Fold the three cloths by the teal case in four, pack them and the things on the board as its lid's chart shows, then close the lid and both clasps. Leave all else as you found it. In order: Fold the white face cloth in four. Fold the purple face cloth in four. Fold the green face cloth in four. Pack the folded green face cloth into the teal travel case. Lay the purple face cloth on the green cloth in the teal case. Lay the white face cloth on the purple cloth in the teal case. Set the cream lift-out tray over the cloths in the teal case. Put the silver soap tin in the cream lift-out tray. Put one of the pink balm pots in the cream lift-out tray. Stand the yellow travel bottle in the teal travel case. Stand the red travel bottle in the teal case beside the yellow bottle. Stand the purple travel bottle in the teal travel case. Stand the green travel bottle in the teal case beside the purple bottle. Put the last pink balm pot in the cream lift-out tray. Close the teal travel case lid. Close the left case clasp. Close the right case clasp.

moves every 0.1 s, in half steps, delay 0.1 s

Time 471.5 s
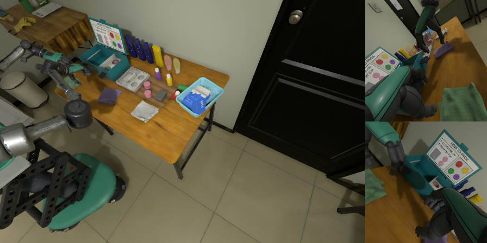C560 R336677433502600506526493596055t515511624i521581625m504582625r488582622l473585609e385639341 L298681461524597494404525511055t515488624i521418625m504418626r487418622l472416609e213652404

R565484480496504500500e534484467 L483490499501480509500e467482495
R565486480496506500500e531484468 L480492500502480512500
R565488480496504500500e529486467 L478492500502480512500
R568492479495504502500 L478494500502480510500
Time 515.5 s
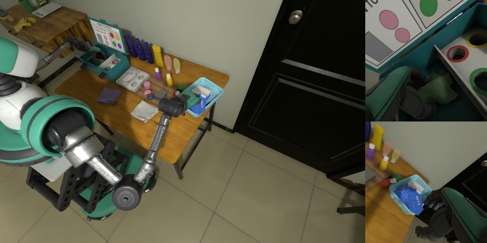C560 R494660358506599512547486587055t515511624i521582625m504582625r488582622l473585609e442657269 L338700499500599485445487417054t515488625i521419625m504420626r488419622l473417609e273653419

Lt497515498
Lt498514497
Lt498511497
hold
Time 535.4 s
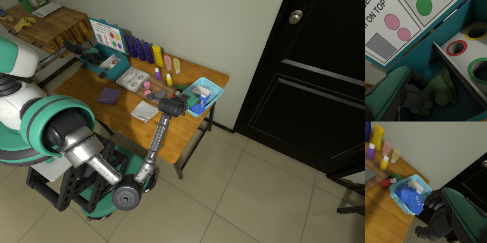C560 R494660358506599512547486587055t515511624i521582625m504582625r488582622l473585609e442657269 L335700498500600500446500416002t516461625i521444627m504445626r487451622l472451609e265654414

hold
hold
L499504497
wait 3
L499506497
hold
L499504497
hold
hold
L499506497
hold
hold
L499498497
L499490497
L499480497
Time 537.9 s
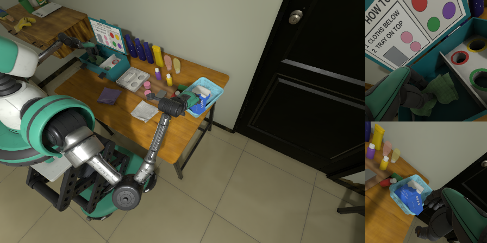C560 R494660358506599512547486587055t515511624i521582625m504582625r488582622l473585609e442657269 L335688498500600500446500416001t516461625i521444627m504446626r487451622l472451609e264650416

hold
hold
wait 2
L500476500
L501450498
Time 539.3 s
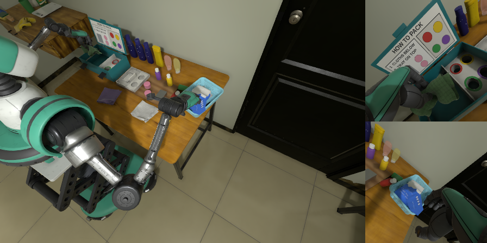C560 R494660358506599512547486587055t515511624i521582625m504582625r488582622l473585609e442657269 L336665492500600500433500426001t516461625i521444627m504446626r487451622l472451609e262643418

L517490440498538499500
L517492440500538500500
L518496442500538500500
L518498447498538499500
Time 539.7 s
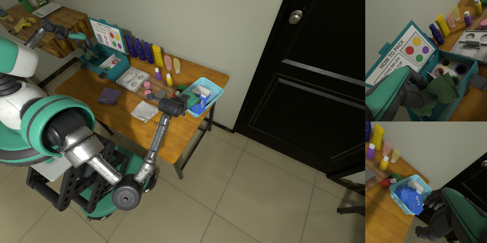C560 R494660358506599512547486587055t515511624i521582625m504582625r488582622l473585609e442657269 L339663480500600501415500447001t516461625i521444627m504446626r487451622l472451609e258642416

L517500451497538501500
L518500453498538499500
L518500451498538499500
L518500451498538499500
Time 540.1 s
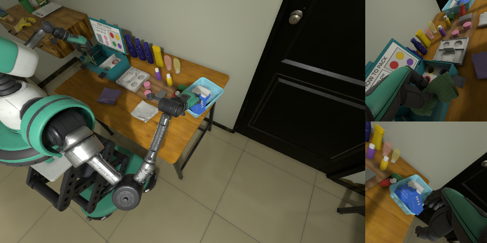C560 R494660358506599512547486587055t515511624i521582625m504582625r488582622l473585609e442657269 L343663469500600500404500472001t516461625i521444627m504446626r487451622l472451609e258643415

L520502452500538500500
L522502453500538500500
L522502453497538501500
L522504453497538501500
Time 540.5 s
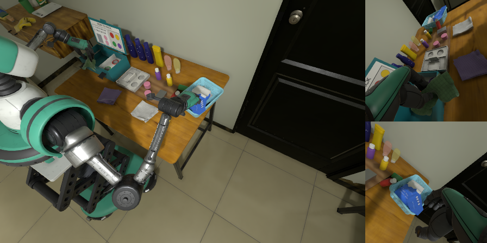C560 R494660358506599512547486587055t515511624i521582625m504582625r488582622l473585609e442657269 L347663459500600501400500499001t517461625i521444627m504446626r487452622l472451609e259644416

L522506453498538499500
L522508453500538500500
L521510455500538500500
L523510456500536500500
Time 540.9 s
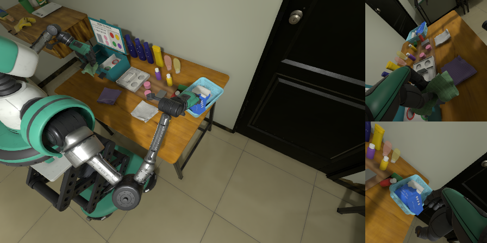C560 R494660358506599512547486587055t515511624i521582625m504582625r488582622l473585609e442657269 L352664449500600500404500527001t517461625i521444627m504446626r487452622l472451609e264647417

L519508465498530499500
L515506474498522499500
L507504488
L502502494500504500500
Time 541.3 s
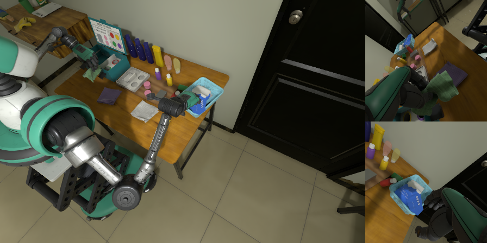C560 R494660358506599512547486587055t515511624i521582625m504582625r488582622l473585609e442657269 L356666441500600500412500547001t517461625i521444627m504446626r487452622l472451609e268650419

hold
hold
hold
B499501500
B497507500
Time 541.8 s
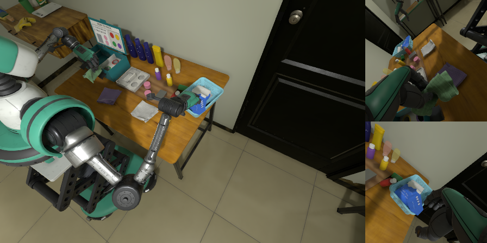C560 R494660358506599512547486587055t515511624i521582625m504582625r488582622l473585609e442657269 L356667441500600500413500549001t517461625i521444627m504446626r487452622l472451609e269650419

B492516500
B487527500
B482536499
B479542499
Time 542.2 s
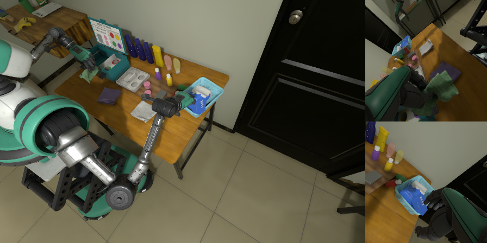C560 R486660358506599512547486587055t515511624i521582625m504582625r488582622l473585609e435657269 L348667441500600500413500549001t517461625i521444627m504446626r487452622l472451609e262650419

B477545499
B477546500
B478544500
B481539500
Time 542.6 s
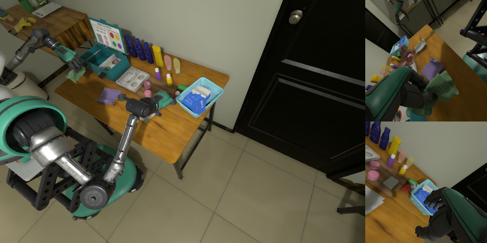C560 R464660359507599512547486587055t515511624i521582625m504582625r488582622l473585609e414657270 L326666442500600500413500549001t517461625i521444627m504446626r487452622l472451609e242650420

B484533499
B488524499
B493514500
hold
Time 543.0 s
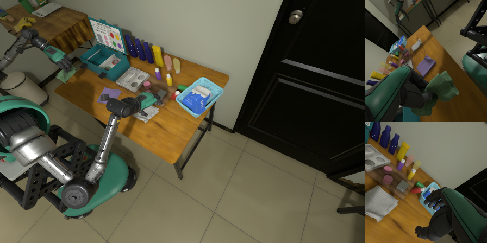C560 R450659359507599512548486587055t515511624i521582625m504582625r488582622l473585609e399657271 L312667443501600500413501549001t517461625i521444627m504446626r487452622l472451609e226650421

hold
hold
hold
hold
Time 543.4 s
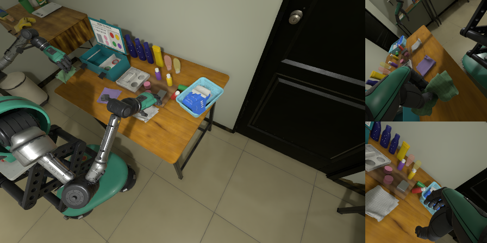C560 R450660359506599512548486587055t515511624i521582625m504582625r488582622l473585609e397657271 L313667443500600500413500549001t517461625i521444627m504446626r487452622l472451609e225650421

hold
hold
hold
R486500513500494500500 L500502500
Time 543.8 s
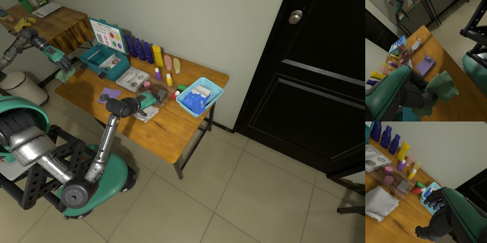C560 R450660359507599512547486587055t515511624i521582625m504582625r488582622l473585609e397657271 L312667443500600500413500549001t517461625i521444627m504446626r487452622l472451609e225650421

R469500528500488500500 L500506500
R449500544498480499500 L501510498
R437504556497474501500 L501512498
R429506561497470501500 L501512498
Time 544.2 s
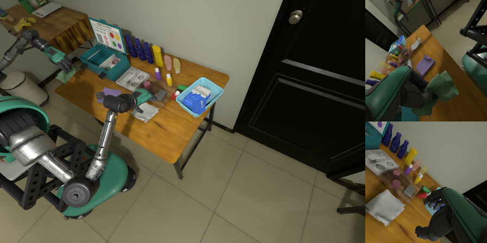C560 R442660366505599512538487592055t515511624i521582625m504582625r488582622l473585609e399656272 L312668443500600500413500549001t517461625i521444627m504446626r487452622l472451609e225650421

R427506560497470501500 L501512498
R427506560497470501500 L501512498
R426508558497470501500 L501514498
R425510555498470499500 L501514498
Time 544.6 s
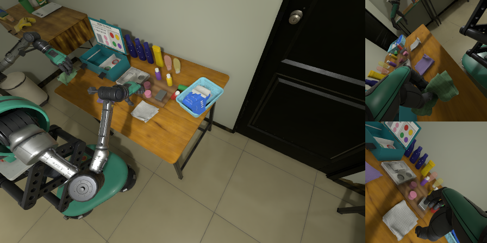C560 R427662379502599510518490598055t515511624i521582625m504582625r488582622l473585609e405652275 L313671442500600500413500549001t517461625i521444627m504446626r487452622l472451609e224651420

R424510552500470500500 L501514498
R424510552499470502500e541452526 L499512497
R422510550499470502500 L499512497
R421512547501470503500 L501512498
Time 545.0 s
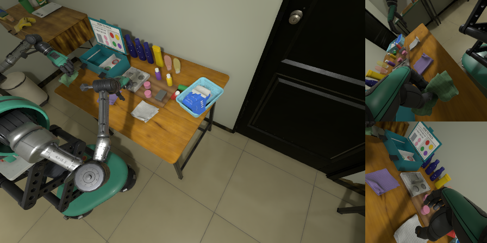C560 R411664389500600509496491600055t515511624i521582625m504582625r488582622l473585609e414644280 L313674442500600500413500549001t517461625i521444627m504446626r487452622l472451609e224652419

R420514544506470502500e524488541 L501514498
R418514544507468503500e511526550 L501514498
R417516543507468503500e499554558 L501514498
R417518543507468503500 L500512500
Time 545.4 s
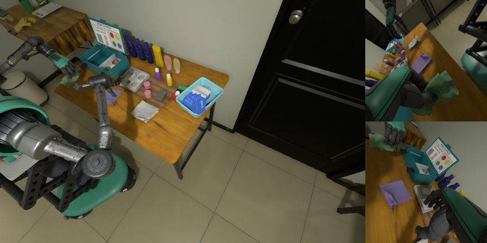C560 R394667398497599511474489596055t515511624i521582625m504582625r488582622l473585609e419640289 L313677442500600500413500549001t517461625i521444627m504446626r487452622l472451609e223653418

R417520541507468503500 L501512498
R418522539507468505500 L501512498
R418524539507468503500 L501512498
R418526539507468503500 L501514498
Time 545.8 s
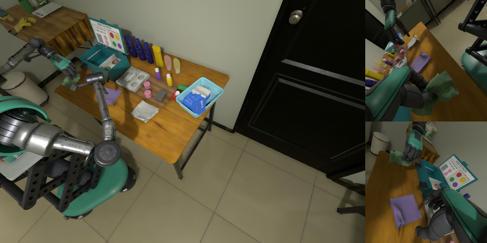C560 R377672407491599514453484587055t515511624i521582625m504582625r488582622l473585609e417652302 L313679441500600500413500549001t517461625i521444627m504446626r487452622l472451609e223653418

R421526538507468503500 L501514498
R424530535508468506500 L501512498
R424534535509468508500 L501512498
R427540534511466511500 L501512498
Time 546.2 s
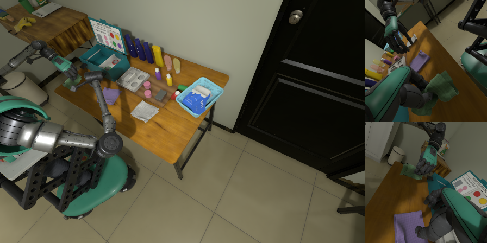C560 R360678415485598516435478573055t515511624i521582625m504582625r488582622l473585609e412661315 L313682441500600500413500549001t517461625i521444627m504446626r487452622l472451609e223654417

R432542532512466514500 L501512498
R445540527511472511500 L501510498
R460530518509480508500 L501508498
R479516508
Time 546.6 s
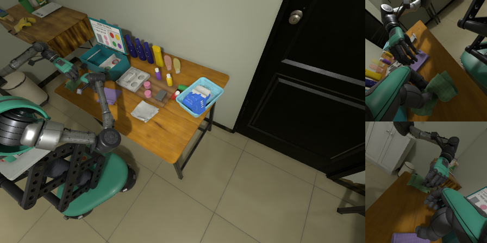C560 R347686421474595518423468555055t515511624i521582625m504582625r488582622l473585609e404667323 L314685441500600500413500549001t517461625i521444627m504446626r487452622l472451609e223655416

hold
R500500500500500500500
hold
L497500501
L495502502501500503500
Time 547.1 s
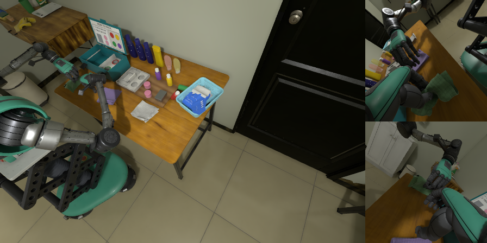C560 R345687422472594519422466552055t515511624i521582625m504582625r488582622l473585609e403669325 L314685441500600500413500549001t517461625i521444627m504446626r487452622l472451609e223655416

L490504504502498505500
L487508505503498508500
L484512506505500509500
L486514507506500511500
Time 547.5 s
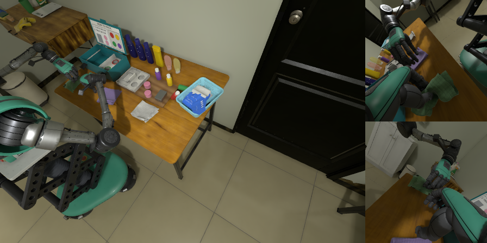C560 R345687422472594519422466552055t515511624i521582625m504582625r488582622l473585609e403669325 L312686442497600501412497548001t517461625i521444627m504446626r487452622l472451609e222654416

L490516504506500511500
L494516504506500511500
L497518501507500509500
L498518499505500509500
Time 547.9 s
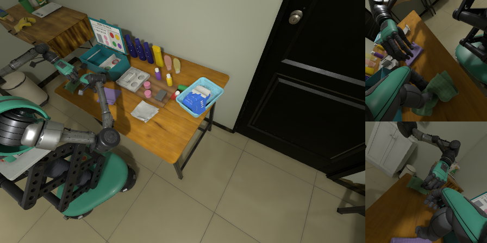C560 R345687422472594519422466552055t515511624i521582625m504582625r488582622l473585609e403669325 L309690443489599505413488548001t517461625i521444627m504446626r487452622l472451609e222654417

L501520498503500508500
L505520498502500505500
L509522495
L512522492499500497500
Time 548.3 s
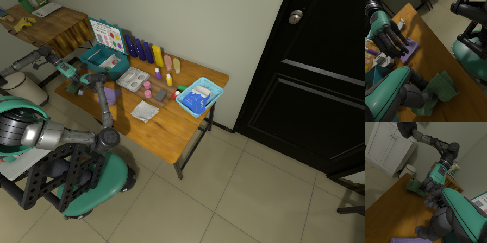C560 R345687422472594519422466552055t515511624i521582625m504582625r488582622l473585609e403669325 L309694443484598508414482547001t517461625i521444627m504446626r487452622l472451609e224655417

L515518491498500495500
L517512490497500492500
L518510488496500490500
L515510491494500489500
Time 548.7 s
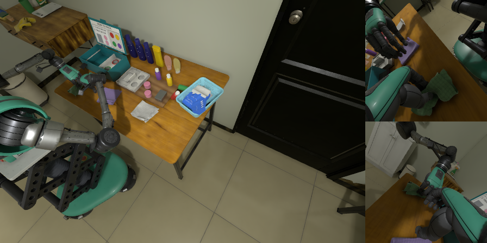C560 R345687422472594519422466552055t515511624i521582625m504582625r488582622l473585609e403669325 L312698441487599507413485547001t517461625i521444627m504446626r487452622l472451609e225657416

L509510495494500489500
L500510500496500490500
L492510503495500491500
L491508507495500491500
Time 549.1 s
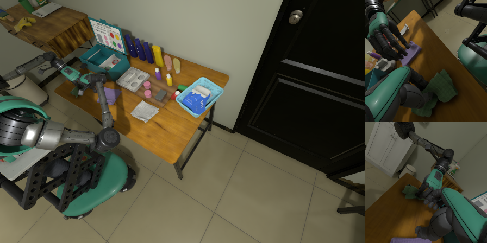C560 R345687422472594519422466552055t515511624i521582625m504582625r488582622l473585609e403669325 L315700440495600503412494548001t517461625i521444627m504446626r487452622l472451609e224658414

L490508504
L492508503499500497500
hold
hold
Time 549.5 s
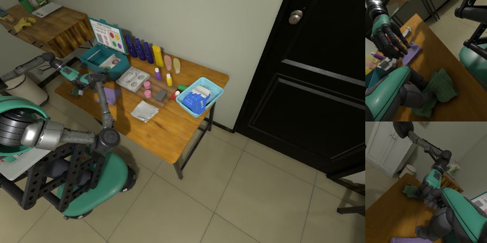C560 R345687422472594519422466552055t515511624i521582625m504582625r488582622l473585609e403669325 L313700441500600500412499548001t517461625i521444627m504446626r487452622l472451609e222658413

L498504499
Lr500501500
Lt501477489i499514494m500504496r500494501l499494501
Lt499501498i500496498m499490499r500486501l498484501
Lt498518500i500484499m500483500r500479500l499477501
Lt498522500i500482499m500485499r500479499l501479499
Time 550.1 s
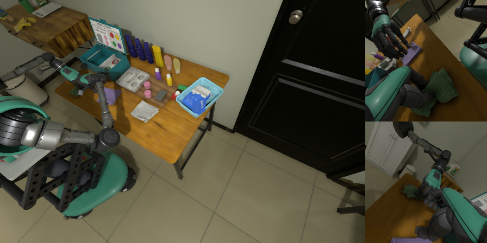C560 R345687422472594519422466552055t515511624i521582625m504582625r488582622l473585609e403669325 L313701441500600500412500548005t517461623i521441626m504441625r487443623l471441610e222658412

Lt498520501i500483499m500487500r500487499
Lt499508500i500494499m500494500r500493500l502494499
Lt500501500i500499500
hold
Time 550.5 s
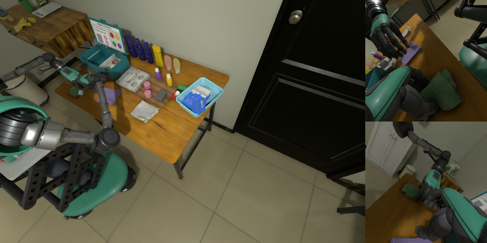C560 R345687422472594519422466552055t515511624i521582625m504582625r488582622l473585609e403669325 L313701441499600500412499548042t515482624i521424625m504426625r487425622l473423609e222658412

L500500500i500501500
L500502500i500501500
L500504500
L500504500
hold
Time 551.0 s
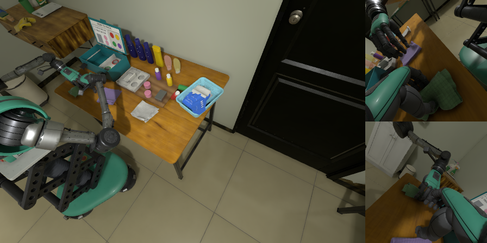C560 R345687422472594519422466552055t515511624i521582625m504582625r488582622l473585609e403669325 L313701441500600501412499548040t515481624i521425625m504426625r487425622l473423609e222659412

L500502500
L500504500
hold
L500504500
